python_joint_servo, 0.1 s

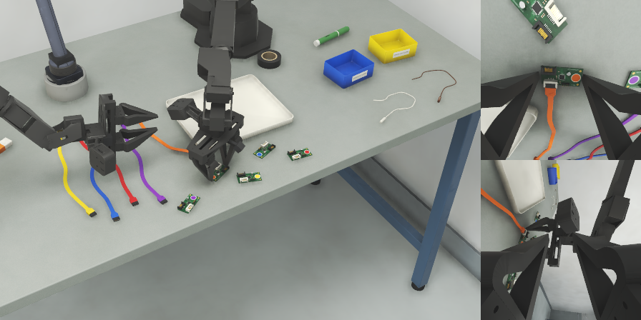R joints 48 25 112 -35 -46 111, 377 10 128, 30 95 -11, 0 12 99, 30. L joints 42 46 59 2 77 -121, 460 108 13, -4 0 -100, 31 -95 -1, 55. Camera 1312 -526 995, -57 47 -67, 62 78 1
right.servo_j([0.840, 0.444, 1.958, -0.610, -0.807, 1.938])
right.gripper.move(0.030)
left.servo_j([0.725, 0.798, 1.036, 0.028, 1.338, -2.108])
left.gripper.move(0.055)

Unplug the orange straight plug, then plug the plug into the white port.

left.servo_j([0.725, 0.798, 1.035, 0.028, 1.345, -2.108])
left.gripper.move(0.064)
